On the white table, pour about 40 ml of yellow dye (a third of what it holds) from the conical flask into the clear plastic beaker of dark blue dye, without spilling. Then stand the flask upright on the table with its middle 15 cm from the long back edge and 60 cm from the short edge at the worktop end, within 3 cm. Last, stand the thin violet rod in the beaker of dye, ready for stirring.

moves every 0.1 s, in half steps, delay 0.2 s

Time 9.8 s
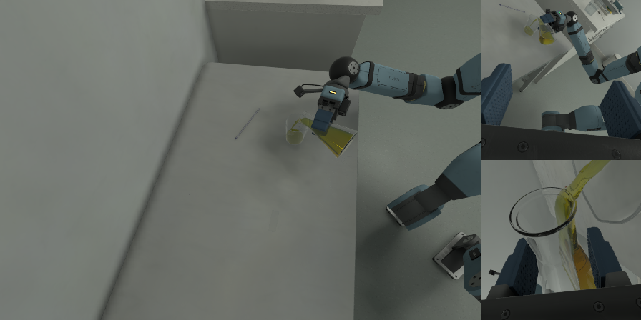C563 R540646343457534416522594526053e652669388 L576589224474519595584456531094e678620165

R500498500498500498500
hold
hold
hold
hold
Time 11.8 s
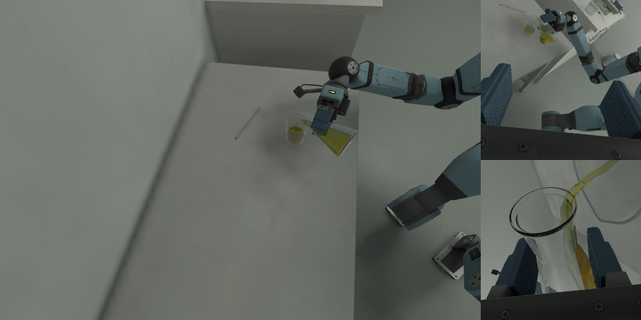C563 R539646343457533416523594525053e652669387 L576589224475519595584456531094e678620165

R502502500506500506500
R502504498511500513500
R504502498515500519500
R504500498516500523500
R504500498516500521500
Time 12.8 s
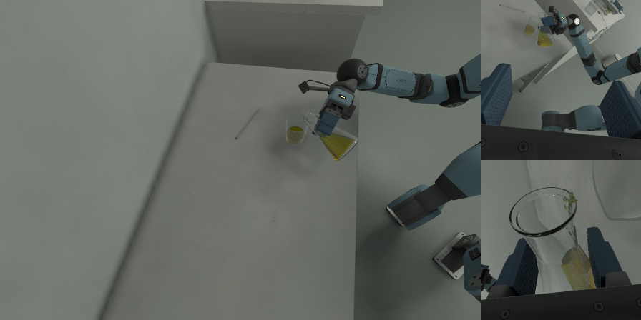C563 R541647341450537422503591541053e655669388 L576589224475519595584456531094e678620165

R500498500
hold
hold
R502500500502500506500
R502496496507500512500
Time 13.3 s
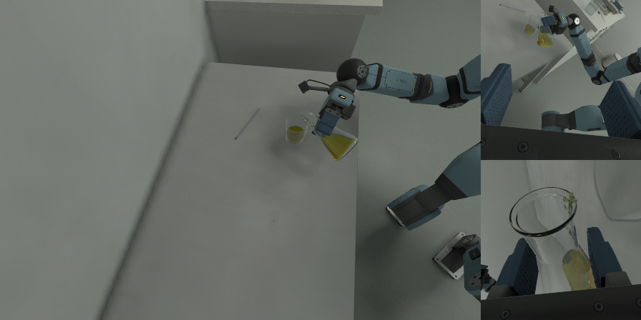C563 R541647341450537422503591541053e655669388 L576589224475519595584456531094e678620165

R499484482509498517500
R494470470512496523500
R481462461514496529500
R467460454516494531500
R453464455516490531500
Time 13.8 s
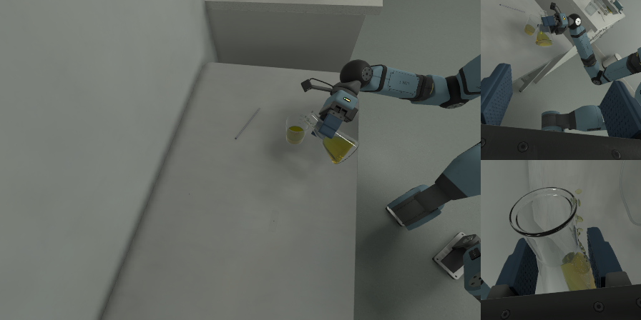C563 R540643338446536424490587548053e655669388 L576589224474519595584456531094e678620165

R443470458514488531500
R437476462514488531500
R433480465514488531500
R429484467514488531500
R425488467516486531500e423480491
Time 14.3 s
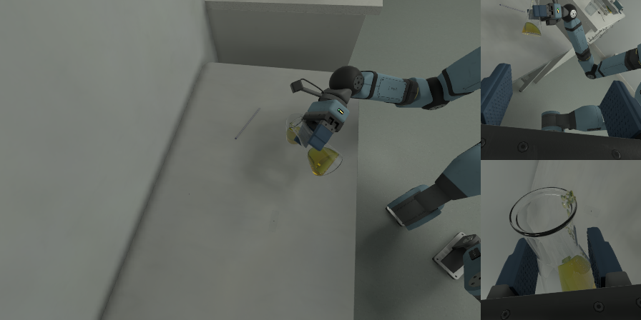C563 R528635327443531424463573557053e637667387 L576589224474519595584456531094e678620165

R424490469516486529500e423478489
R420494472516486529500e423472489
R418496474516486529500e425468487
R416500474516486529500e425466483
R414502472518486529500e426464477
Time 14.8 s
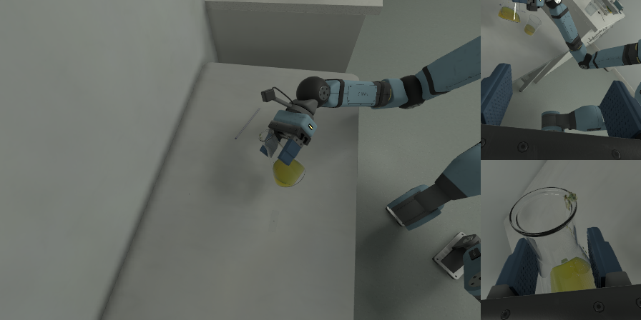C563 R505632317445526421435546560053e616661385 L576589224474519595584456531094e678620165

R410506472518488529500e426462469
R406510473518490529500e427458461
R402514469516492527500e426454451
R401520465514494521500e427450439
R405530465511494513500e431446431
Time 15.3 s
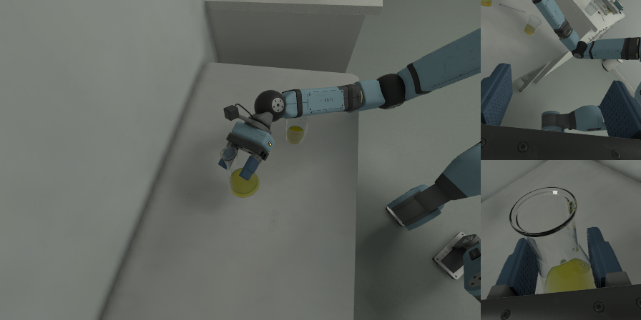C563 R481633309448525418419515556053e595650377 L576589224474519595584456531094e678620165

R415538464507496508500
R425546465502498504500
R442548472
R458546479500500500500
R475542484
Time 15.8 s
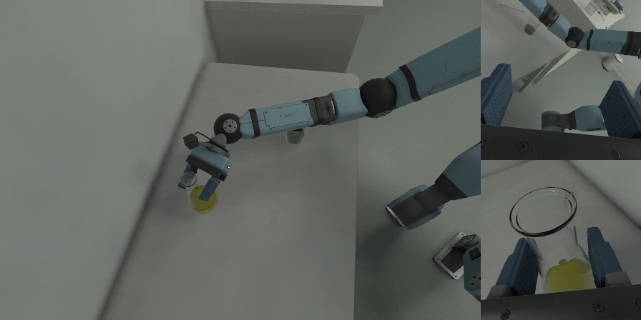C563 R456642300450526418415500552053e577635359 L576589224474519595584456531094e678620165

R487538489
R494532494
R498524498
hold
R502502500
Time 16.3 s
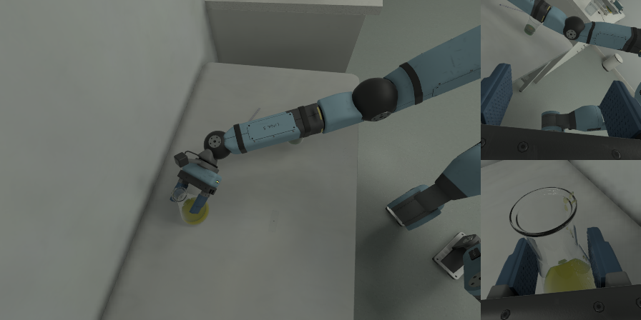C563 R449652296450525418415500552053e570625350 L576589224474519595584456531094e678620165

hold
R502500500500498500500
hold
R500500500
hold
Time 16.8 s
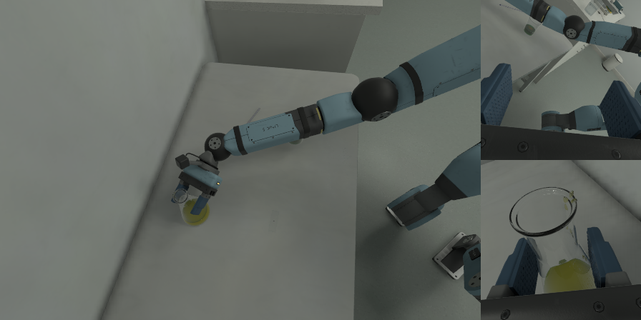C563 R449655296450526417414500552053e569624350 L576589224475519595584456531094e678620165

R500500500500500500524
hold
hold
hold
R500500502
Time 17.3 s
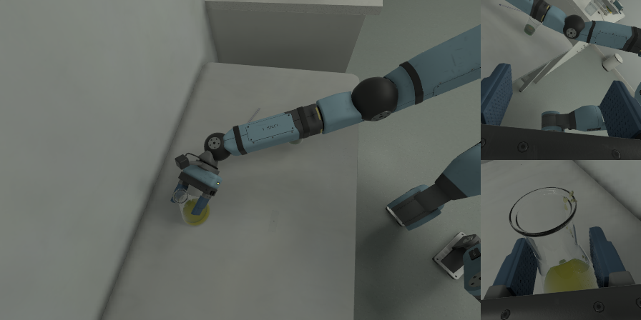C563 R449655296450526417414500551056e569624350 L576589224475519595584456531094e678620165

R507494516
R516484529
R525468544
R530454550e536548556
R527454542e529534546
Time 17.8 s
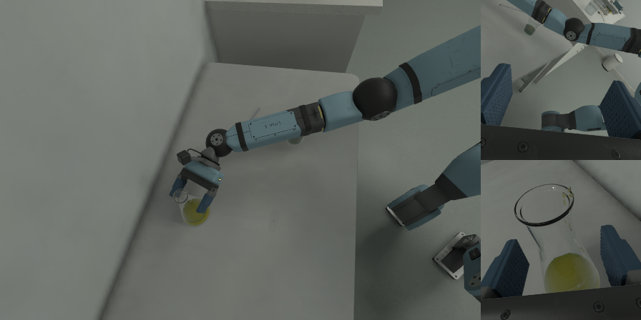C563 R450654298450526417414500552077e572628354 L576589224475519595584456531094e678620165

R518462529
R509478513
hold
R500500500
R500500500
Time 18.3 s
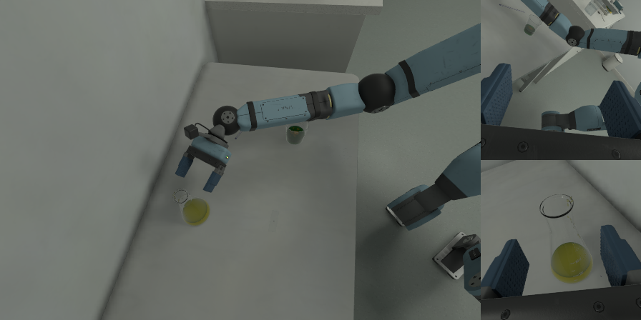C563 R457643308450526417414500552077e578636365 L576589224475519595584456531094e678620165

R502498504502500498497
R510488521512502493500
R521478543521502486500
R533478570529502480488
R543486591536502477474e509486592
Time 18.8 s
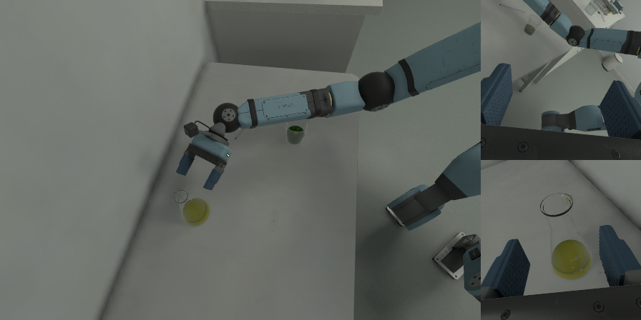C563 R457642309450528418414500552074e578636368 L576589224475519595584456531094e678620165

R545502601538502475500
R546514603536502475489
R546528603538502475500
R545538601538502475500
R543548595538502473500e514476559
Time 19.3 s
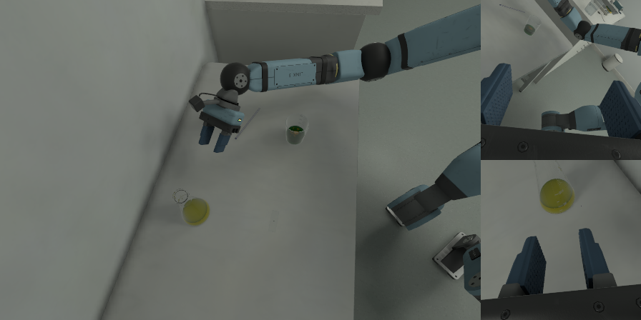C563 R469640334458564435416501555037e582632392 L576589224474519595584456531094e678620165

R540554587538502473500e509480543
R531550566534502477500
R519538543527502484500
R508522522515502491500
hold
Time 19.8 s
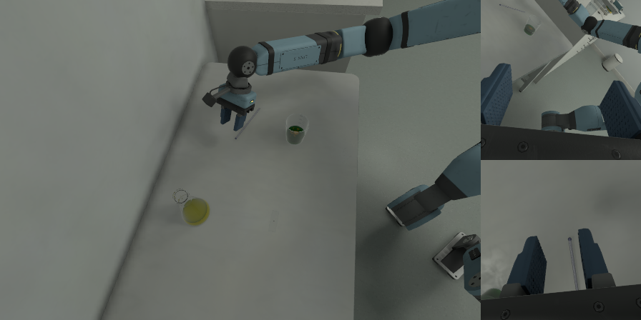C563 R480652358475589463418500557037e585626407 L576589224474519595584456531094e678620165

R500500500
hold
R500502500500500500497
R498518498
R496538494500500500494
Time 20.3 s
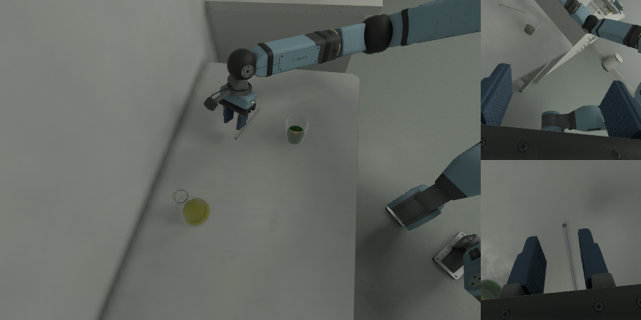C563 R481655361478593470418500558037e585625408 L576589224475519595584456531094e678620165

R493558492
R493570492500500500497
R496560494
R498542496e503516482
R498524498
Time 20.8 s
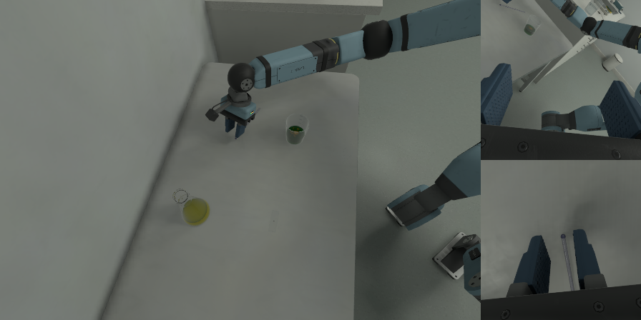C563 R480667359478593470418500558028e585628405 L576589224474519595584456531094e678620165

R500512498
hold
R500502500
R500502500500500500472
hold
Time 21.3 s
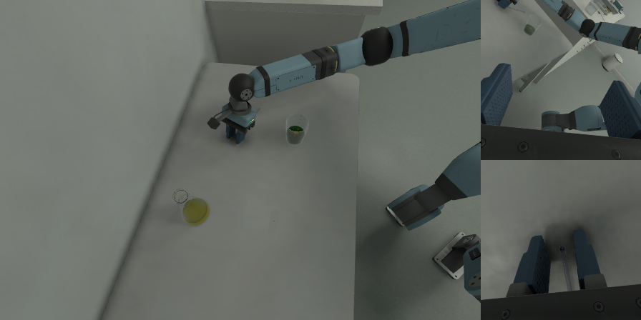C563 R480673359478593469418500558027e585630402 L576589224474519595584456531094e678620165

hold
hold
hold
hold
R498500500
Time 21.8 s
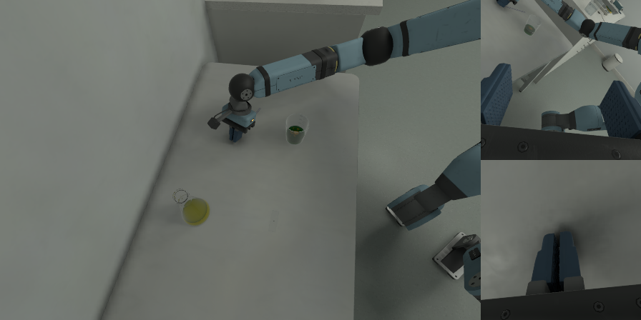C563 R480673359478593470418500558004e585630402 L576589224474519595584456531094e678620165

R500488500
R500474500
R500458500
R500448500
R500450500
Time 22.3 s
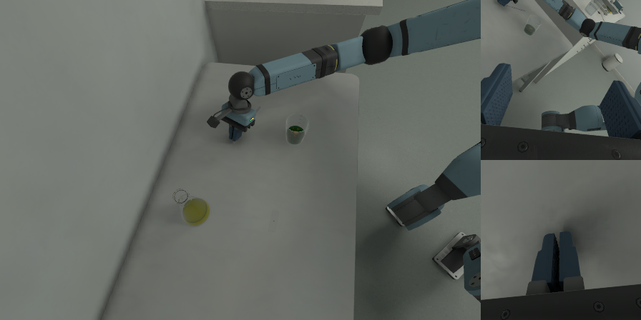C563 R480670359478593470418500558003e585629403 L576589224475519595584456531094e678620165

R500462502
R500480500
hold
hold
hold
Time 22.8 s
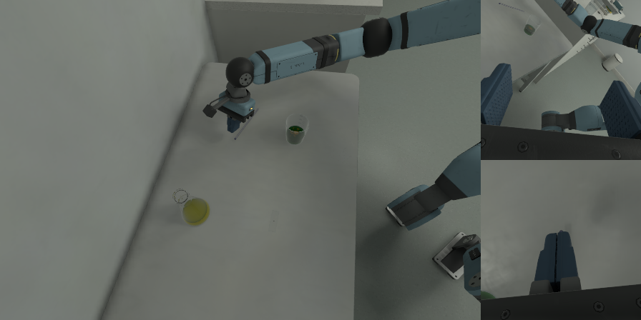C563 R480659359478593469418500558000e584626406 L576589224475519595584456531094e678620165

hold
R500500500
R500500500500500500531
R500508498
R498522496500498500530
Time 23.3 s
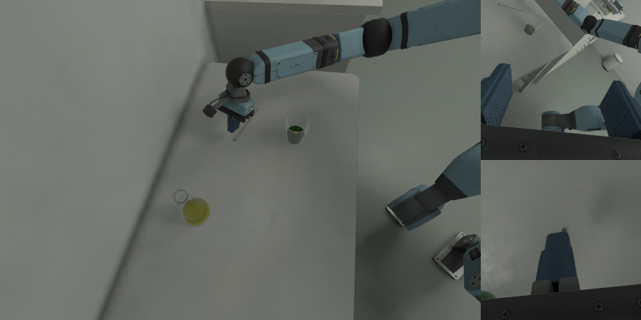C563 R480659359478593469418500558000e584626406 L576589224475519595584456531094e678620165

R498538496500496500500
R496550494500496500496
R498548494500496500500
R498536496
R500524498
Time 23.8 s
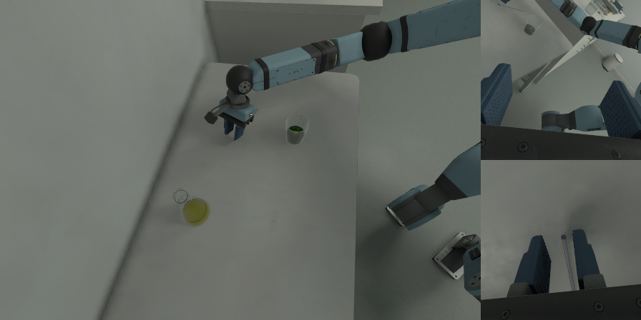C563 R479667358479593469417500556027e584628403 L576589224474519595584456531094e678620165

R500512500
R500504500
hold
R500500500500500500473
hold
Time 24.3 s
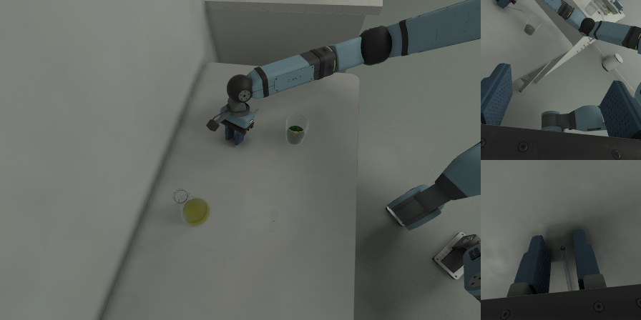C563 R479673358479593469417500555027e584629402 L576589224474519595584456531094e678620165

hold
hold
R500498500
R500486500
R500472500
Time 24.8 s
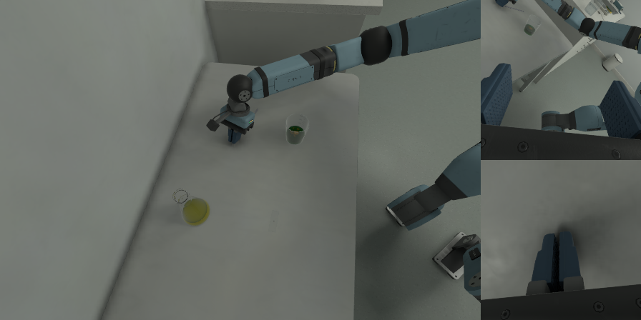C563 R479673358479593469417500555003e584629402 L576589224474519595584456531094e678620165

R500456500
R500448500e496490506
R500452500
R500464500
R498482500
